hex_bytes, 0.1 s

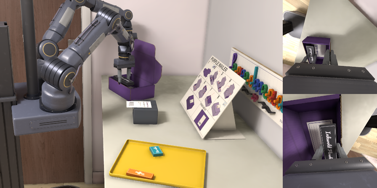R -72 585 1796, 0 100 -1, -84 0 -54, 43. L -53 480 1976, 13 97 -22, 83 2 55, 2. Base. Camera 1518, 1 35 94, 100 -4 0

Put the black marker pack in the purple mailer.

7F57F98B4800800800A10800800800800800800F92800800800
